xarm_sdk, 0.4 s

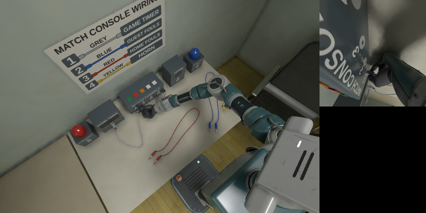R 631 87 41, 57 82 -3, -4 -1 -100, 0, tips 14 36 123, 16 57 125, 7 45 63, -10 43 56, -22 42 51. Base. Camera 213 169 1042, 33 -19 -92, -60 -80 -4
arm.set_servo_cartesian([631.0, 86.5, 41.4, -91.7, 1.7, -34.5])
arm.set_gripper_position(2)
arm.move_thumb(14.2, 35.7, 123.3)
arm.move_index(15.9, 57.0, 125.4)
arm.move_middle(6.9, 44.8, 62.8)
arm.move_ring(-10.0, 43.2, 56.3)
arm.move_little(-22.3, 42.1, 51.2)
base.move(0.0, 0.0, 0.0)

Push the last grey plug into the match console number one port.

arm.set_servo_cartesian([629.8, 86.1, 40.1, -91.6, 1.3, -35.0])
arm.set_gripper_position(20)
arm.move_thumb(14.6, 33.9, 123.5)
arm.move_index(16.0, 58.9, 125.5)
arm.move_middle(6.8, 44.8, 63.2)
arm.move_ring(-10.1, 42.8, 56.3)
arm.move_little(-22.0, 42.1, 51.4)
base.move(0.5, 0.1, 0.0)
